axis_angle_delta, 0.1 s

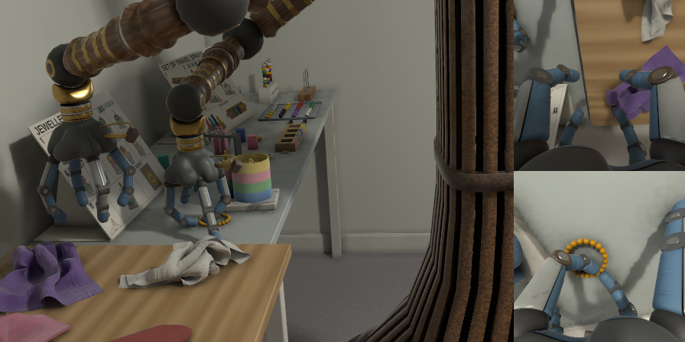R 538 158 1, 0 0 -100, 90 44 0, 7, tips 0 -13 163, 143 0 161, 0 13 164, -146 0 158. L 706 349 123, 0 0 -100, -62 79 0, 104, tips 0 62 178, 62 0 179, 0 -62 179, -62 0 178. Base. Camera 173 1620 566, 14 -95 -29, -99 -12 -9

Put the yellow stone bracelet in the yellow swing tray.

right position: 0.0 0.0 0.0; gripper: 0.0; thumb: 0.0 0.5 0.0; index: 0.4 0.0 -0.4; middle: 0.0 -0.4 0.0
left position: 0.0 0.0 0.0; rotation: 0.99 0.11 0.07 0.1; gripper: 10.4; thumb: 0.0 0.1 0.0; index: 0.1 0.0 0.0; middle: 0.0 0.0 0.0; ring: 0.0 0.0 0.0
base: 0.0 0.0 0.0
